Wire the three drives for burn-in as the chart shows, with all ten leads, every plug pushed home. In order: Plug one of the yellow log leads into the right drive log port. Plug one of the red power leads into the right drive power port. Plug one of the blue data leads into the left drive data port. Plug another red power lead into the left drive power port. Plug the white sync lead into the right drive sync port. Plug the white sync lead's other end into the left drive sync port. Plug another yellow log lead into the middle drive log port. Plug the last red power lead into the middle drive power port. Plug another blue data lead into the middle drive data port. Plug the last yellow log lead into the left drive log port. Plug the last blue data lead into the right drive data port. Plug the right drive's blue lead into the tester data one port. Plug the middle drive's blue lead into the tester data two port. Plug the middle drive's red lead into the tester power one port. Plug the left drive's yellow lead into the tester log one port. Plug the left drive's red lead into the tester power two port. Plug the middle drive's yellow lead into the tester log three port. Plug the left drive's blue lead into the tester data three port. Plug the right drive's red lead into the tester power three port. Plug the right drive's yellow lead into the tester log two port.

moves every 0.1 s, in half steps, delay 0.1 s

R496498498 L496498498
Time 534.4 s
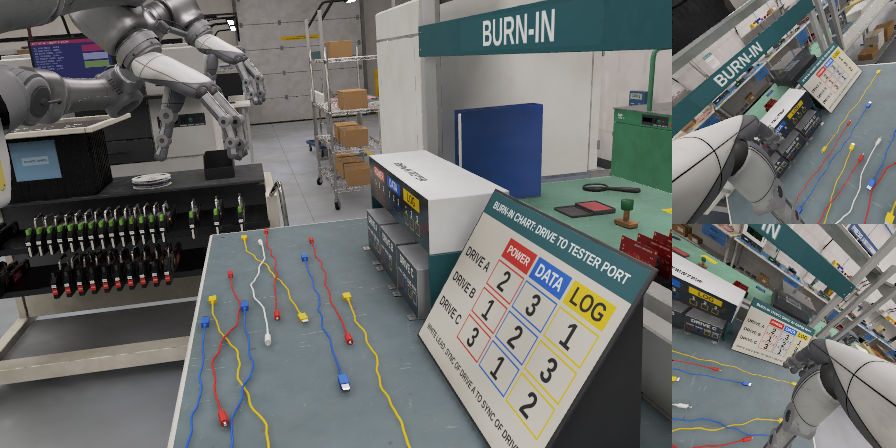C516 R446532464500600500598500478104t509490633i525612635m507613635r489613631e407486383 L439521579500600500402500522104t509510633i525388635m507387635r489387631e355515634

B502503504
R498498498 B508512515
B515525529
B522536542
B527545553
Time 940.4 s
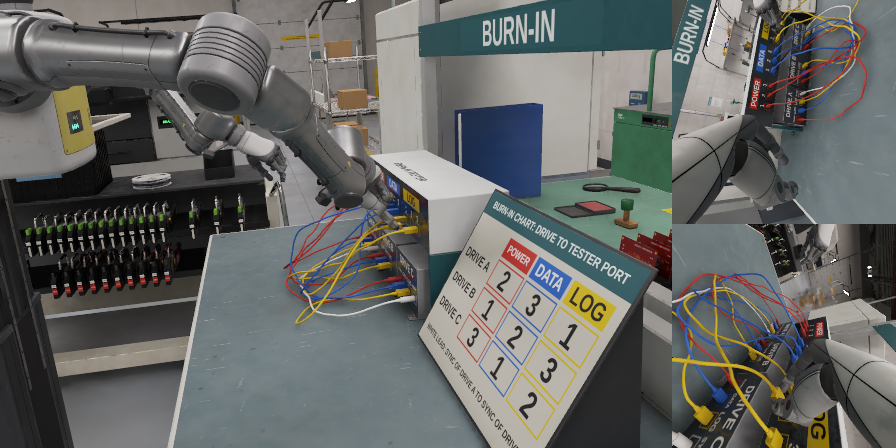C516 R522587539558581510484498599004t516537635i517565636m507549568r489546560e462502443 L451581652528582551412500547014t515471634i517428635m507453580r489457571e354499687

R500496498t502513496
hold
hold
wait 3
R504498496500498500500t502515495i503485495
R507498495502498500500t502515495
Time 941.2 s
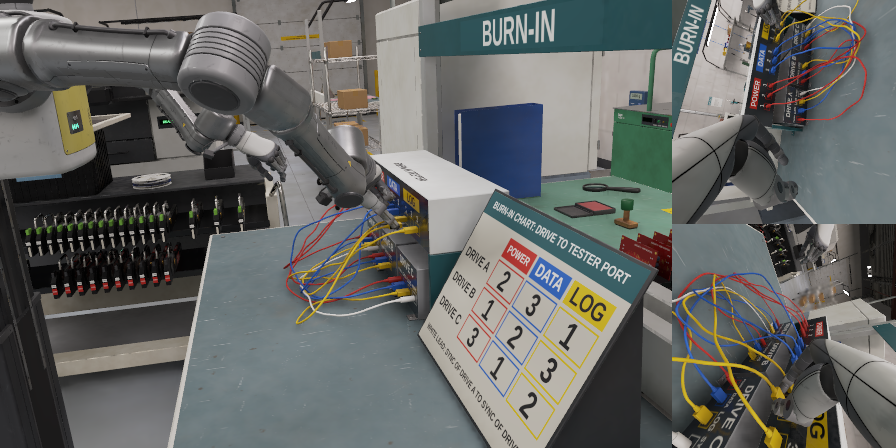C516 R522587539558581510484499599004t516537634i517565636m507549568r489546560e462502443 L451581652528582551412500547014t515471634i517428635m507453580r489457571e354499687

R510498497t502515495
R508498497t502515496
R506498497
R506498497
R506498499
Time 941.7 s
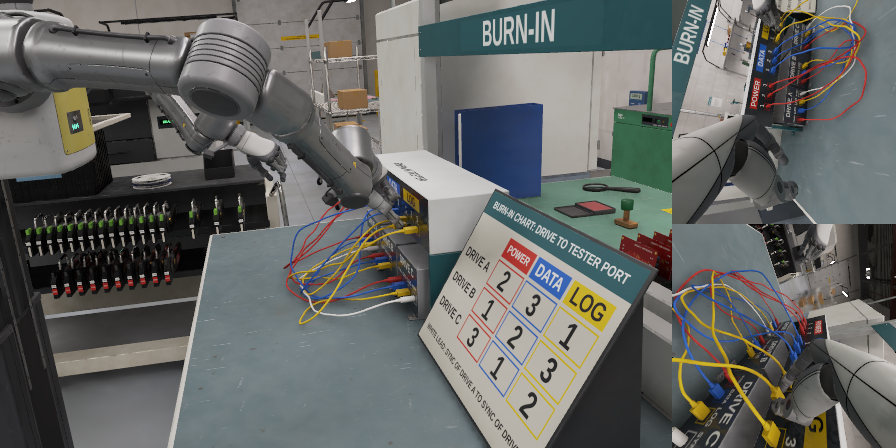C516 R525587539558581511484498599003t516537635i518565636m507549568r489546560e462504443 L451581652528582551412500547014t515471634i517428635m507453580r489457571e354499687

R504498500
R504498500
R506498499
Rt503516494i502483494
R504498498t503519493i502481493
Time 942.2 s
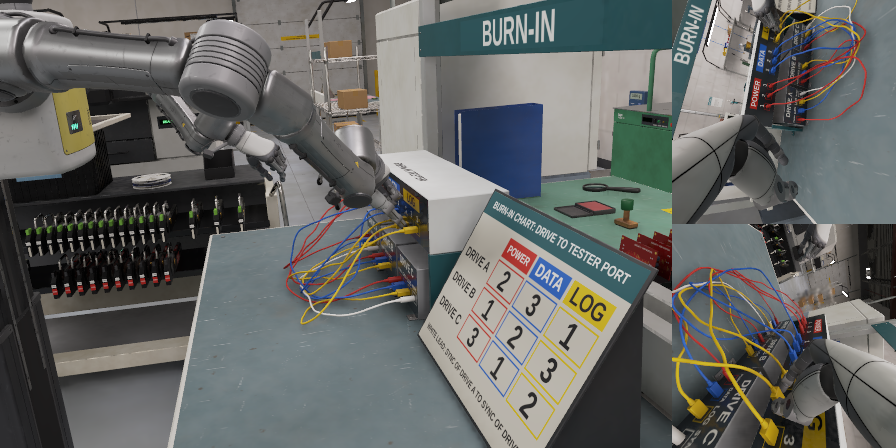C516 R526587539558581511484498599003t516537635i518565636m507549568r489546560e462505444 L451581652528582551412500547014t515471634i517428635m507453580r489457571e354499687

Rt504522492i503478492
Rt504524491i503475490
Rt504527489i504473488
Rt505529488i505470487
Rt505529488
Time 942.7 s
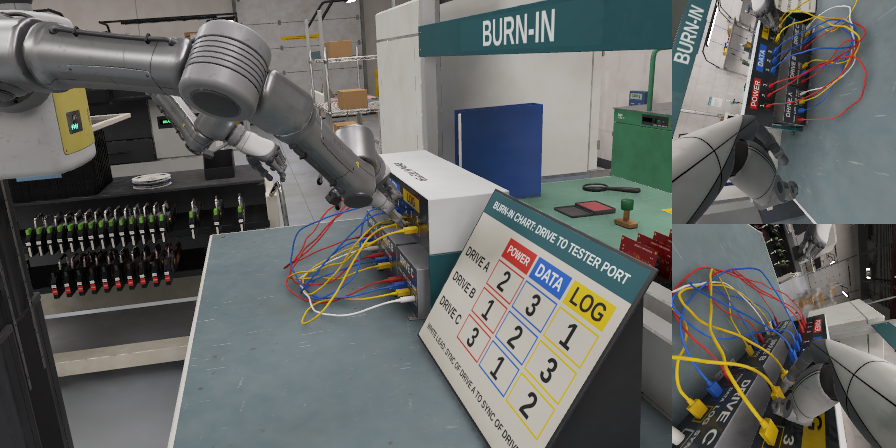C516 R526587539558581512483498599003t516538634i517565636m507549567r489546560e462505444 L451581652528582551412500547014t515471634i517428635m507453580r489457571e354499687

Rt505529488i505471487
Rt505529488
Rt505533485i506468484
R506500497502498500500t506538481i507462480
R510500499t506539480i507462479
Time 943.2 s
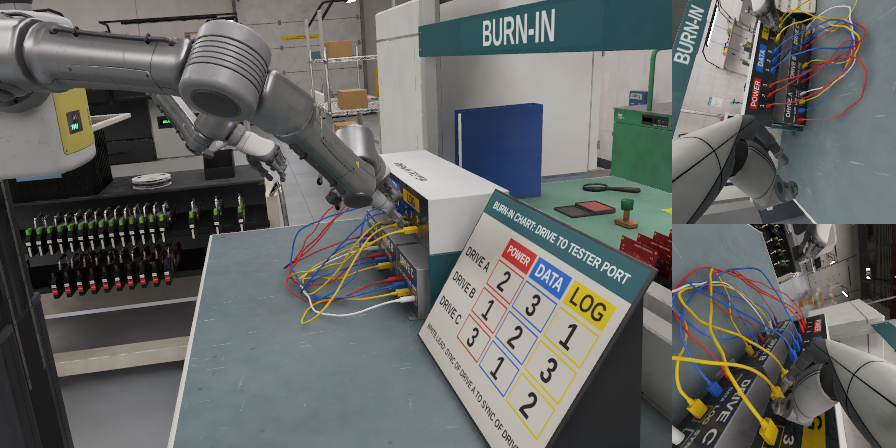C516 R526587539558581512483498599002t516538634i518564636m507548567r489546560e462505444 L451581652528582551412500547014t515471634i517428635m507453580r489457571e354499687

R514500498502498500500t506539480
R516500498502498500500t506538480
R518502500502498500500t506538481
R520502500502498500500t506538481i507461479
R518502502500502498500t506538481
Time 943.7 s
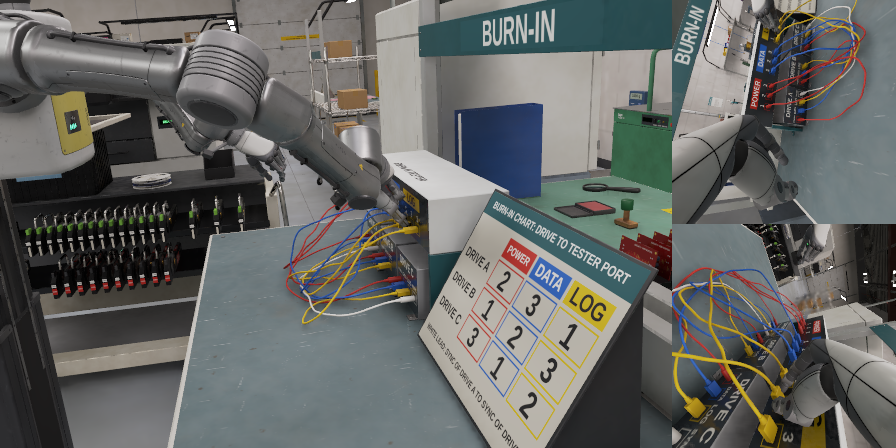C516 R528587539557581515481496598002t517538634i518564636m507548567r489546560e462508444 L450581652528582551412500547014t515471634i517428635m507453580r489457571e354499687

R512500501498506498500t505538481i507461478
R506500499498506498500t505538481
R498498498t505538481
R496498496t505538481
R494498497t505538481
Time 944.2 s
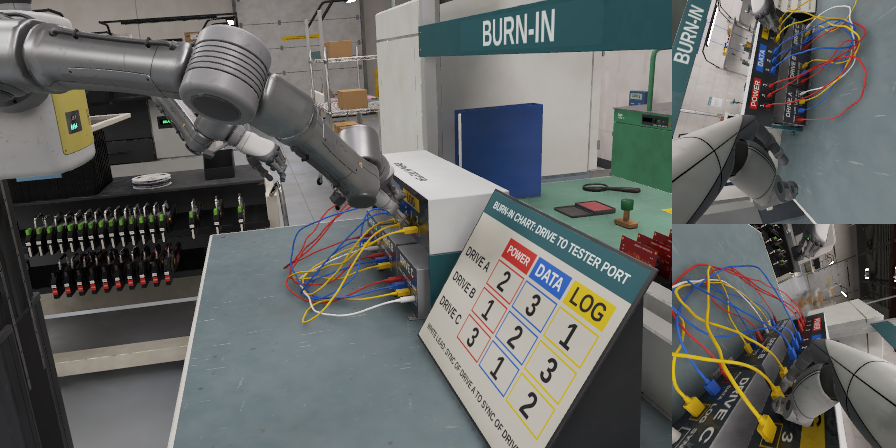C516 R528587539557581512483497599002t517539634i518564636m507548567r489546560e462506445 L451581652528582551412500547014t515471634i517428635m507453580r489457571e354499687

R492498497t505538481
Rt505536483i507463481
Rt503529487i505469485
Rt504533485i506465483
Rt503529488i505470487
R496498496t501511496i501488496
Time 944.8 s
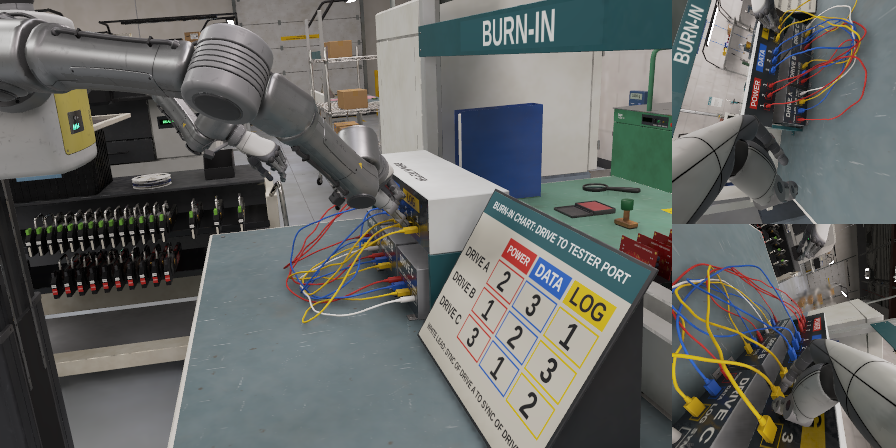C516 R528587539558581512483497599002t517538634i518565636m507548567r489546560e462506445 L451581652528582551412500547014t515471634i517428635m507453580r489457571e354499687

R496496496t500499500i499500500
R487484495i499500500
R477470495t500499500i500500499
R463454492i500500499
R450450490t500497500i500503500m500500502r500499504
R452452489t499494500i499506500m500499508r500497507
